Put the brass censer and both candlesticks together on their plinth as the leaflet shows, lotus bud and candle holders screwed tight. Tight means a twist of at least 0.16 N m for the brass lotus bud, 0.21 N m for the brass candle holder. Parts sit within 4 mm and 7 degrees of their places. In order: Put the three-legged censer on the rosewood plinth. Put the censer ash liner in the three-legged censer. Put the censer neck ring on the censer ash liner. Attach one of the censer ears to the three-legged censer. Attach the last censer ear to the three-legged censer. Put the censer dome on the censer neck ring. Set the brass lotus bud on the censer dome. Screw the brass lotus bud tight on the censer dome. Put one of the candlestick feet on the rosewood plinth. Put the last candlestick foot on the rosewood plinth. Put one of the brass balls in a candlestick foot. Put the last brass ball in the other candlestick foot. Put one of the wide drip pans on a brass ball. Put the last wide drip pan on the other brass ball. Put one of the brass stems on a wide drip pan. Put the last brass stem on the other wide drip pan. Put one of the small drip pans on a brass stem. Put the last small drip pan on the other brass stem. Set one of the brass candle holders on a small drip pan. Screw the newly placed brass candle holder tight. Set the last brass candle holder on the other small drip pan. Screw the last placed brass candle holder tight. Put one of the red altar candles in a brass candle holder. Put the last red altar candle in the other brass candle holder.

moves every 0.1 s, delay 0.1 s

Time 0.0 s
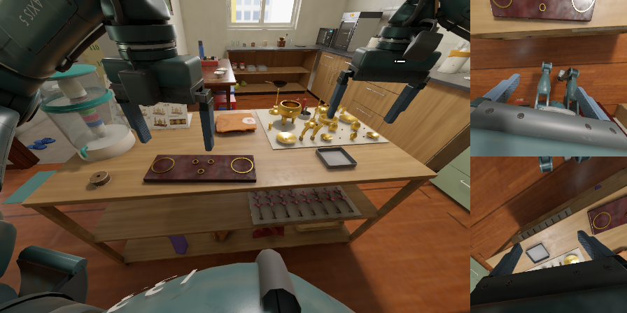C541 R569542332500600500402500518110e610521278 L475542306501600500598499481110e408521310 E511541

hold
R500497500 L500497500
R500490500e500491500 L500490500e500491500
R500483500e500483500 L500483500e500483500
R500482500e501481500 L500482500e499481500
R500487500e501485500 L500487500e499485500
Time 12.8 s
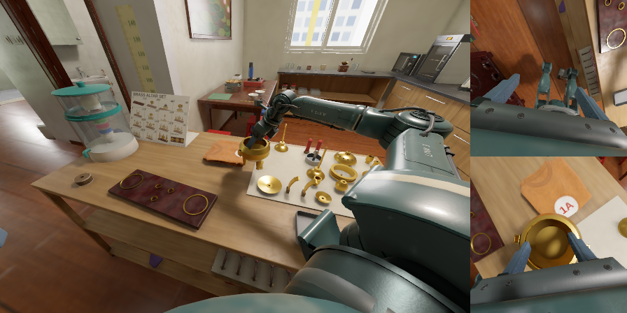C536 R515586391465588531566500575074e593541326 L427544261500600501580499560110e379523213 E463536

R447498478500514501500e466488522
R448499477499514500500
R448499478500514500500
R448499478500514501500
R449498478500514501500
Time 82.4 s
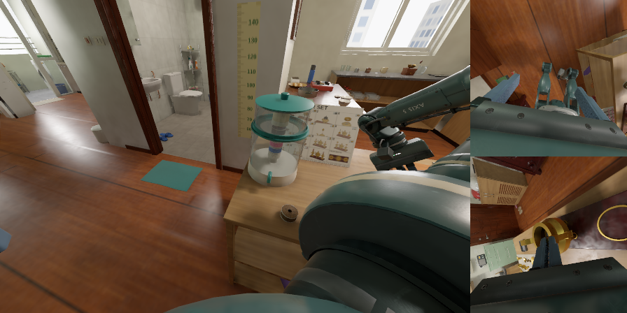C536 R625582324548565441436572528004e599498299 L427545261500600501580499560110e379524213 E463536

R502520500
R503519499
hold
hold
hold
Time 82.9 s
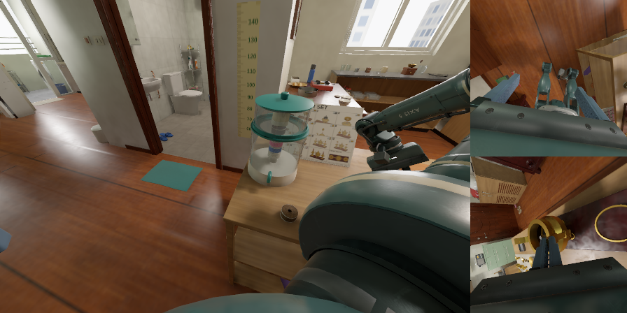C536 R624585324548566442436572528004e599499300 L427545261500600501580499560110e379524213 E463536

hold
hold
R498499499500500502516
R498496499
hold
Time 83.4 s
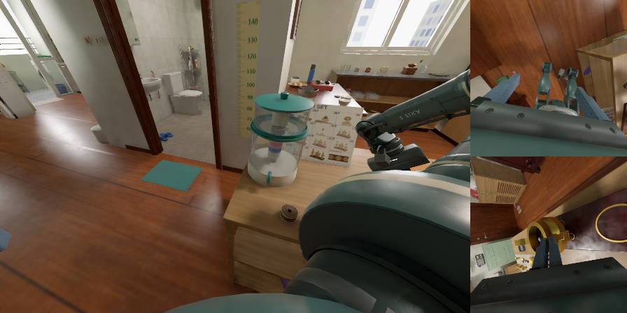C536 R625586323548566442436571528006e599499299 L427545261500600501580499560110e379524213 E463536

hold
hold
hold
hold
R497495505
R493489509
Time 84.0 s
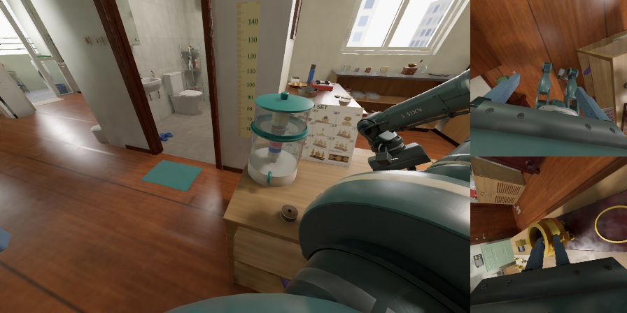C536 R624585323547566442435571528020e599499299 L427545261500600501580499560110e379524213 E463536

R492480510
R493474509500500500524
R497479504
R501488499
R502495498
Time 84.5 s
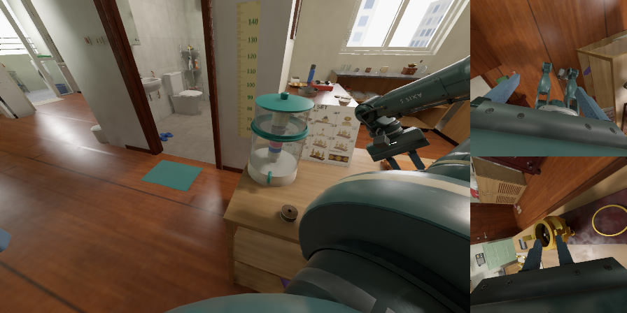C536 R621575328547567442435570528032e597496298 L427545261500600501580499560110e379524213 E463536

hold
hold
R500500500
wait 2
R500498500 L500498500
R500491500e500492501 L500492500e500492500
R500483500e500483501 L500483500e500483500
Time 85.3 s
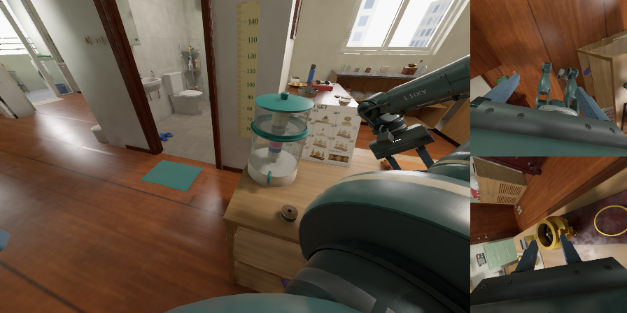C536 R621573327547566442435571528044e597495296 L427545261500600501580499560110e379524213 E463536

R500478500e500479500 L500478500e500478500
R500475500e499478499 L500475500e501477501
R500476500e499478499 L500476500e501478501
R500480500e500480501 L500479500e500480500
R500482500e501481502 L500482500e500481500
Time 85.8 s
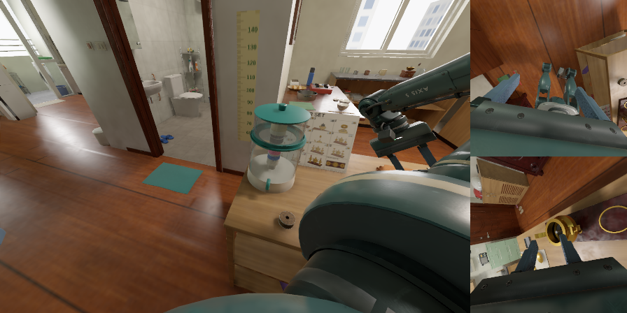C536 R621572327547566442435571528044e596495296 L427543261500600501580499560110e379524213 E463536

R500486500e501483503 L500487500e499483498
Re501491503 L500494500
hold
hold
hold
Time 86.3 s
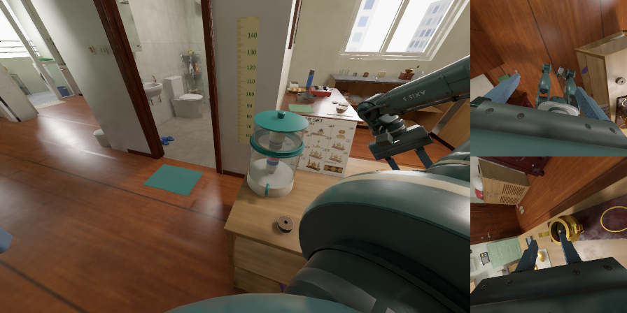C536 R621574327547566442435571528044e597495297 L427545261500600501580499560110e379524213 E463536

hold
hold
B499499500
B497497500
B494495500
B492494500
